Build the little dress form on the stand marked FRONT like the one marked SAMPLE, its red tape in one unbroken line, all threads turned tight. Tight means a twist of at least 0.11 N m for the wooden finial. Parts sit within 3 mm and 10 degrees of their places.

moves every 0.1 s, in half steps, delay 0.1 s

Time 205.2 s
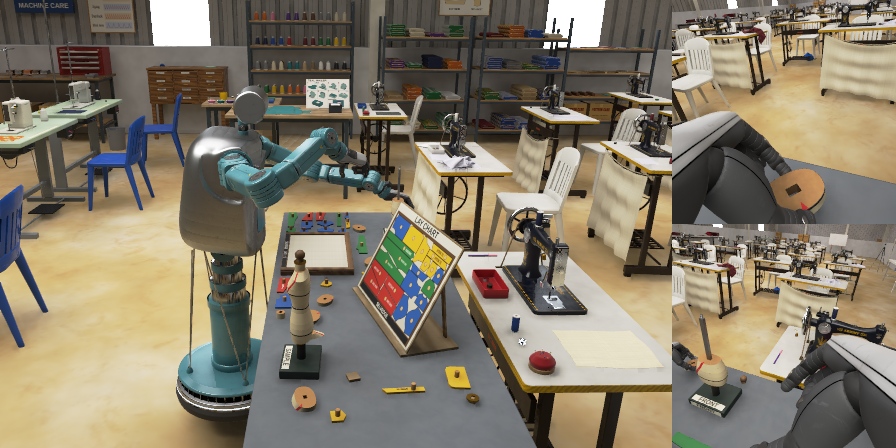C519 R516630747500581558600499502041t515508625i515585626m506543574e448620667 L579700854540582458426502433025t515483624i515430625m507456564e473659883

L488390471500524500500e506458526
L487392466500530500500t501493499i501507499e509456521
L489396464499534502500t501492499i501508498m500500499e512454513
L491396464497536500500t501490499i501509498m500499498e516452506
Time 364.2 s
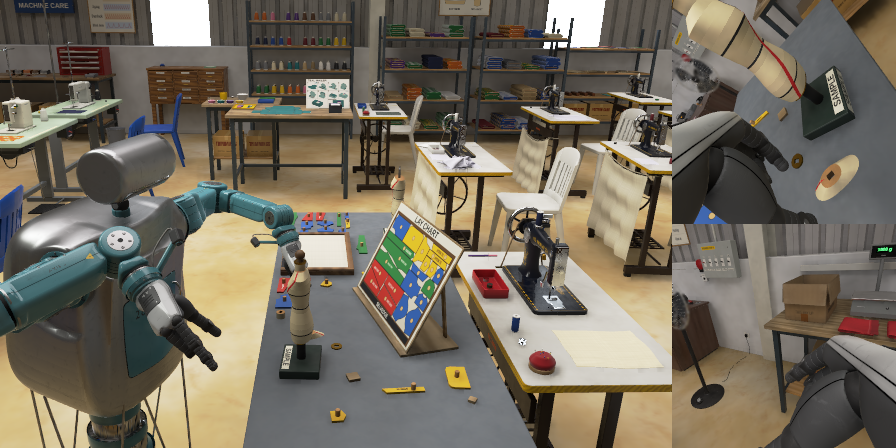C519 R451624455571570508514497401063t515494625i515600626m506544574e360610431 L477686628519598505457504590032t515486625i515420626m506456575e405634694

L545552465500502497500
L532538475
L517524486
L505512494500500500500
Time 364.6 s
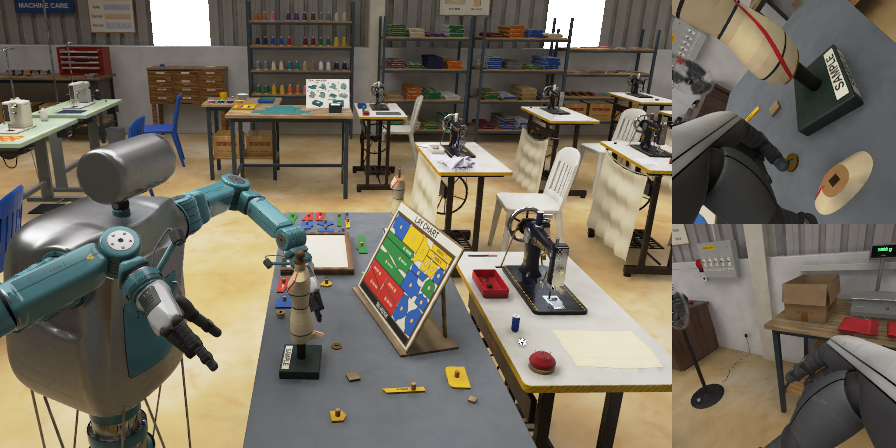C519 R451624455571570508514497401063t515494625i515600626m506544574e360610431 L486698621520598504459504591032t515486625i515420626m506456575e421630691

hold
hold
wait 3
L503498500
hold
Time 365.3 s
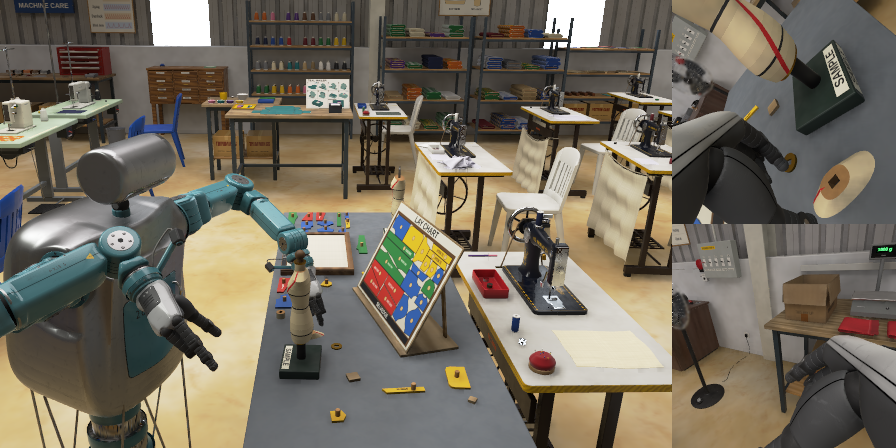C519 R451624455571570508514497401063t515494625i515600626m506544574e360610431 L487699620520598504459504591032t515486625i515420626m506456575e423630690

hold
hold
L493504496t500501500
L484510491
L477520491
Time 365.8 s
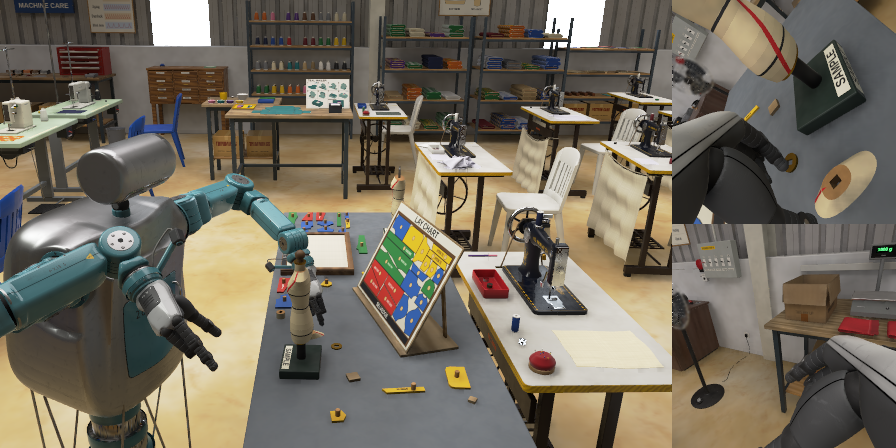C519 R451624455571570508514497401063t515494625i515600626m506544574e360610431 L487699620521598505459504591032t515486625i515420626m506456575e423630690

L475528489
L481534492
L491536495
L496532499
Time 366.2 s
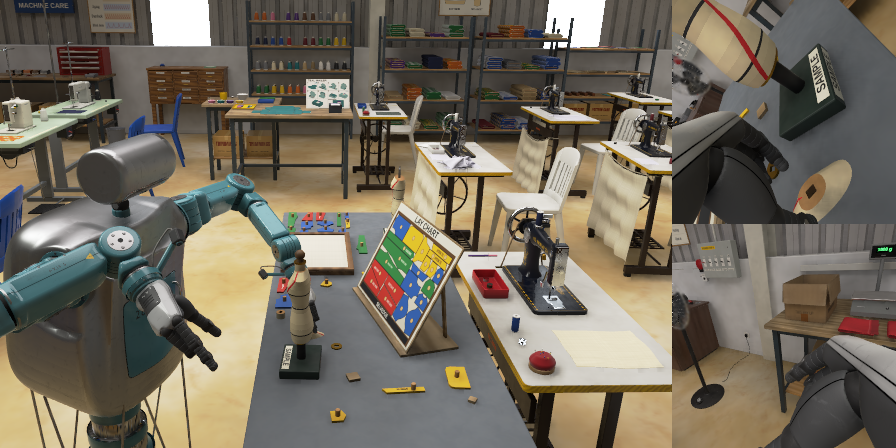C519 R451624455571570508514497401063t515494625i515600626m506544574e360610431 L482705618521598504459504591033t515486625i515420626m506456575e423630690

L498522499
L498512499
L500504500
hold
